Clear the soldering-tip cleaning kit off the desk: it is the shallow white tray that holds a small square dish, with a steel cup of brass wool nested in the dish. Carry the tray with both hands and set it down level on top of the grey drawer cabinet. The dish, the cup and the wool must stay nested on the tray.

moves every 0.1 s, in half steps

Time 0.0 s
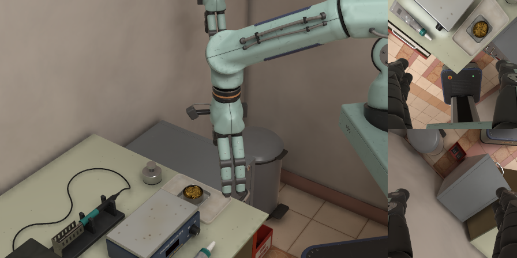C535 R515685639500600500515500401152t500408677i515590678m485590678e601591631 L518691489500600500485500599152t500592677i515409678m485409678e598592464

hold
R500500498500504500500t500504500i500497500m500497500 Lt500496500i500504500m500504500
R498500496500512500500t500507500i500493500m500493500 L500500500500498500500t500493500i500508500m500508500
R498500488500526500500t500510500i500490500m500490500 L500502502502494500500t500490500i500510500m500510500
R495502482500538500500t500508500 L500504504502492500500t500489500i500510500m500510500
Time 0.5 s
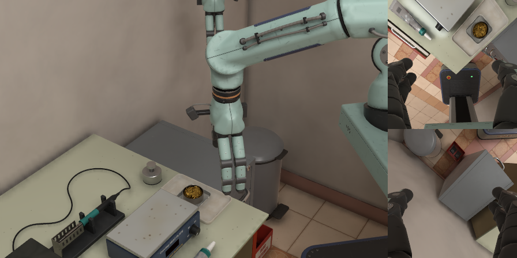C535 R515685637500600500502500400142t500417677i515581679m485581679e600591630 L518691489500600501482499598142t500583677i515419678m485419678e598592464

R493502474500550500500t500509503i500493502m500493502 L500506504502490500500t500490500i500510500m500510500
R491504466500560500500t500497500i500500499m500500499 L500508506502488500500t500492500i500511500m500511500
R491506458500566500500t500499499i500498499m500498499 L498508508502488502500t500494500i500511500m500511500
R488506452500566500500t500499498 L498510508504488502500t500495500i500511500m500511500
R486506446500566500500t500503499 L498510508504486502500t500494500i500511500m500511500
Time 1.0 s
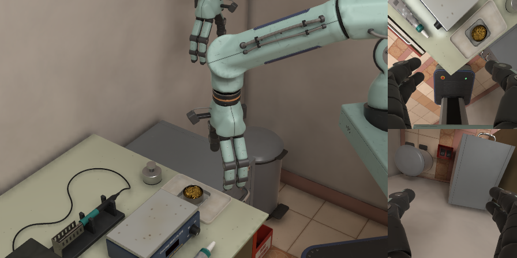C535 R512686627500600500448500415136t500419677i515577678m485577678e598591627 L517693491499600503471497596115t500572677i515435678m485435678e597592465

R486508442500568500500t500514502i500489502m500489502 L498512508502486500500t500493500i500511500m500511500
R484508435500568500500t500526503i500480503m500480503 L498514508502488500500t500492500i500511500m500511500
R482508431500568502500t500499499i500501500m500501500 L500514508504488502500t500492500i500511500m500511500
R481508425500566502500t500491498 L500514506504486502500t500491500i500512500m500512500
R481508423498566500500 L500512506502486502500t500491500i500512500m500512500
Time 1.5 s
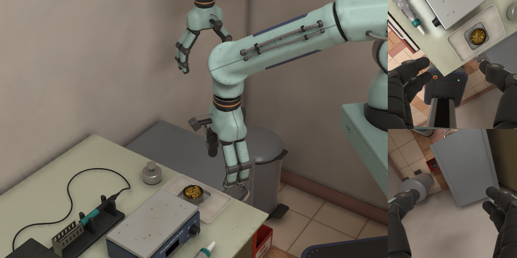C535 R508688609500600500408500461127t500425677i515574679m485574679e592591621 L517697493498600505460494591087t500560677i515451678m485451678e597592465

R479510423498566500500 L498514506502488502500t500491500i500512500m500512500
R477512421500564500500 L498514506502488502500t500491500i500512500m500512500
R477510415500564502500 L500514504502486502500t500491500i500512500m500512500
R477510411500566502500 L500514506502486502500t500490500i500512500m500512500
R477510409500568500500 L500516506504488502500t500489500i500512500m500512500
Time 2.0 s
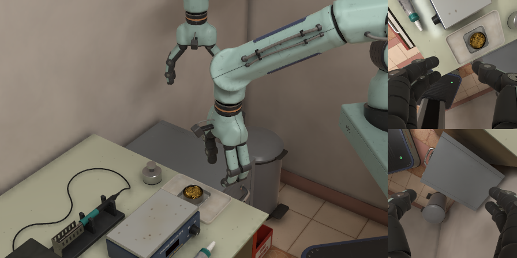C535 R502691586500600500402500521132t500422677i515576678m485576678e584593611 L517701495495600507449492586055t500546677i515468678m485468678e596592466

R477512407500568500500e462516457 L498516504504488502500t500489500i500512500m500512500
R477512405500568502500 L500516502502486500500t500489500i500506500m500506500
R477512407500568502500 L500516506502486502500t500489500i500506500m500506500
R477512409498568502500 L500516504502488502500t500488500
R475512407498566502500 L500516502502488502500t500488500
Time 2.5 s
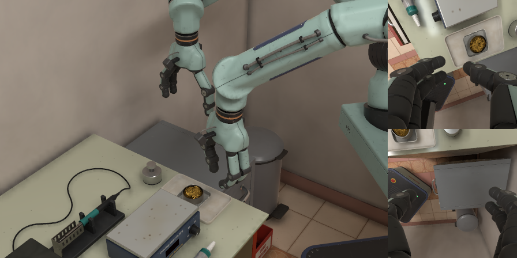C535 R495695562500600501433499575132t500422677i515577678m485577678e574597597 L516705496493599509439489579028t500529677i515479678m485479678e595593467

R475510407500566500500 L500516504502486502500t500496499i500504499m500504499
R477510409500568500500 L500516504502486502500t500488495i500510496m500510496
R477512411500568502500 L500516502502486502500t500497500i500501500m500501500
R479514415500568502500 L502516502502486502500t500494499i500503499m500503499
R479518419500566502500 L502514502502488502500t500491498i500505499m500505499
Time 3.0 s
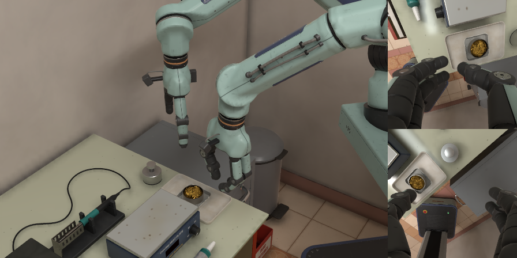C535 R489698538500600501490499599132t500422677i515577678m485577678e566605578 L517710497490599510430486570014t500520676i515484677m485484677e595593468

R479524425500564500500 L500512500502488502500t500501501i500496501m500496501
R482532435500562500500 L500512500502488502500
R486538444500558502500 L500512500502488502500
R488540456500554502500 L500510500502490502500
R491540470498548502500 L500508500502490502500i500499500m500499500
